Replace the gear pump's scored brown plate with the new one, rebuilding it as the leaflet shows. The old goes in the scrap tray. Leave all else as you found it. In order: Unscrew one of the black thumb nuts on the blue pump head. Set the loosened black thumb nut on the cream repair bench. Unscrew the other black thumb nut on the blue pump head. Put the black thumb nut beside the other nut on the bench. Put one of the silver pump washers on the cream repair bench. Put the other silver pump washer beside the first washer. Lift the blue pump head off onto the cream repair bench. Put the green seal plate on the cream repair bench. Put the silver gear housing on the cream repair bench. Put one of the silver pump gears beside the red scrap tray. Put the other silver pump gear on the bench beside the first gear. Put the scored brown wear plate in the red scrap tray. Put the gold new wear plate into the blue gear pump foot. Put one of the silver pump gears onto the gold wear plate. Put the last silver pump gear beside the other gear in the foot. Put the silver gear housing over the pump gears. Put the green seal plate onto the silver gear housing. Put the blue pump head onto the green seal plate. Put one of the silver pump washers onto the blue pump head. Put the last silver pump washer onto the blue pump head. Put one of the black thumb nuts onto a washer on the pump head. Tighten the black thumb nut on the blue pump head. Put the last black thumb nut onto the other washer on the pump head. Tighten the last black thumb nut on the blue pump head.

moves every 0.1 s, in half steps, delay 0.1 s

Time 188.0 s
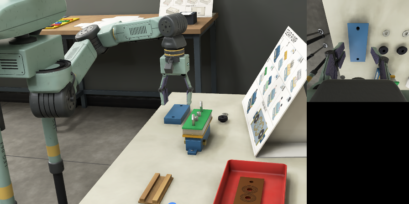C520 R512623591500600500595500470070e440580643

hold
R500512500
R500524500
R500530500
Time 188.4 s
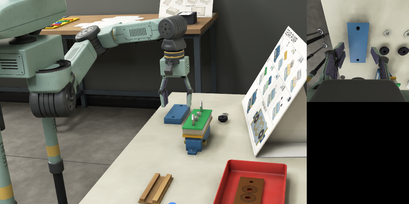C520 R512625591500600500595500470070e440580643

R500530500
R500528500
R500524500
R500514500
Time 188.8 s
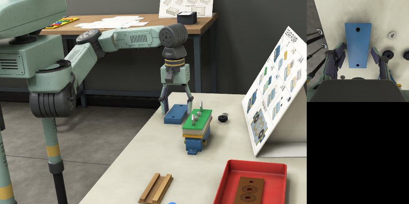C520 R512631591500600500595500470070e440584644

R500506500
hold
R500500500500500500476
hold
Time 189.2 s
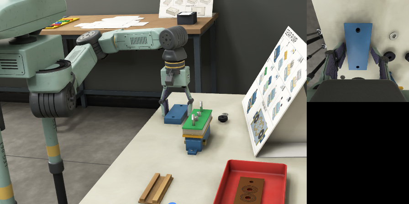C520 R512632591500600500595500470069e440584645

hold
hold
hold
hold
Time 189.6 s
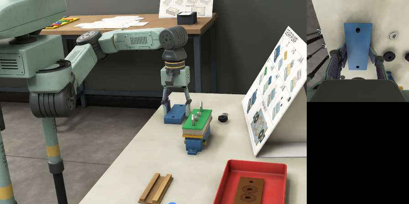C520 R512632591500600500595500470056e440584645

hold
hold
hold
hold
R500478500
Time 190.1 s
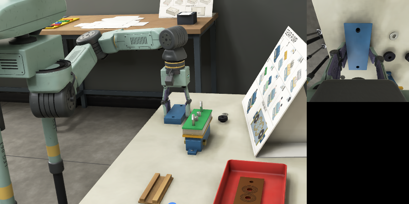C520 R512632591500600500595500470055e440584645

R500450500
R500418500
R501396498
R505386486
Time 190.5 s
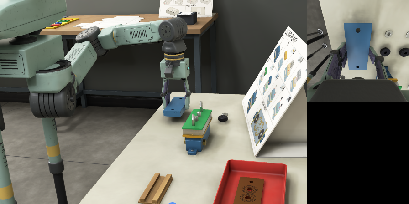C520 R512623591500600500595500470055e440580643

R508392469
R515422439
R521446411e567466460
R526476395e583486459
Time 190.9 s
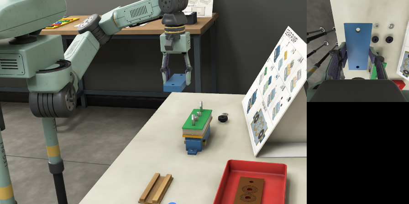C520 R514602585500600500595500470055e446569638

R528490386
R528498386
R528500386
R527500390
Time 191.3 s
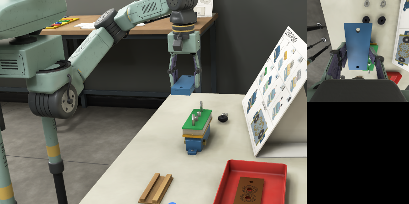C520 R520599559499600500595501470055e467563624

R525504399
R518518429e553510459
R510532463e540536487
R504526488e522534501
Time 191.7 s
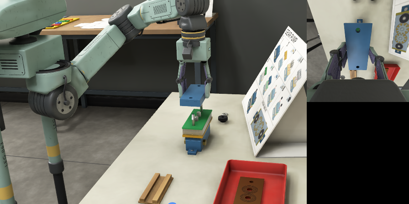C520 R524600542499600501595501470055e476561615

hold
hold
R500498500
hold
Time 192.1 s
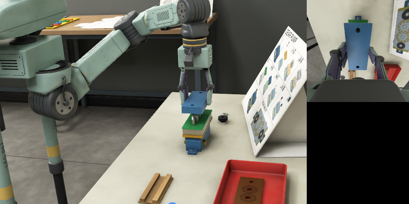C520 R524604540500600500595500470055e479566615

R500500500
R500502500
R500506500
R500508500
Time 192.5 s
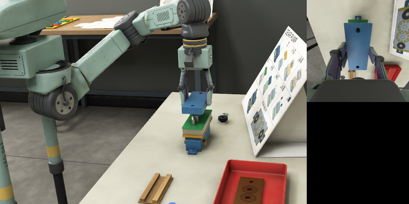C520 R524605540500600500595500470055e479566615

R500508500
R500508500
R500508500
R500510500
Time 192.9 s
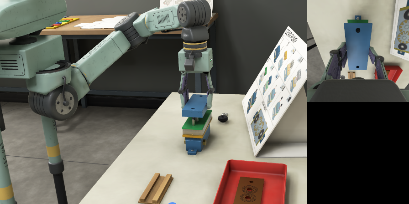C520 R524607540500600500595500470055e479567615

R500510500
R499508502
R499508502
R500508500
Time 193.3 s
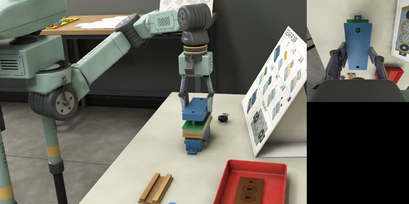C520 R524609540500600500595500470055e479568616

R500510500
R498510499
R500508500
R500508500
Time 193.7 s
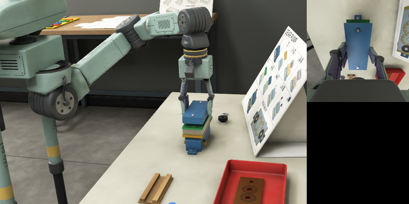C520 R524612540500600500595500470055e479569616

R500508500
R500508500
R500504500
hold
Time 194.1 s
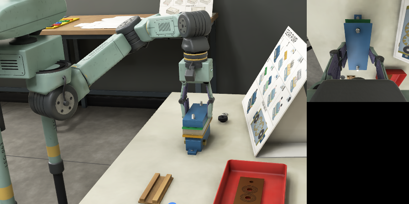C520 R524614540500600500595500470055e480570617

hold
R500498500
hold
hold
hold
R500500500500500500510
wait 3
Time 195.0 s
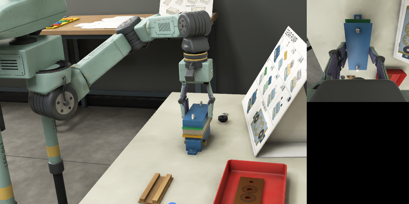C520 R524614540500600500595500470065e480570617

R500492500
R500472500
R500450507500500500465
R504432525
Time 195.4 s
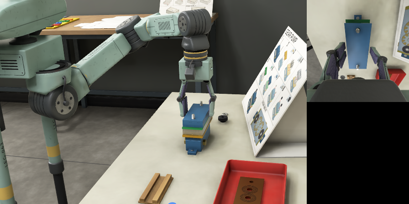C520 R524610540500600500595500470066e479568616

R512436551
R519464582
R524488605
R524500612
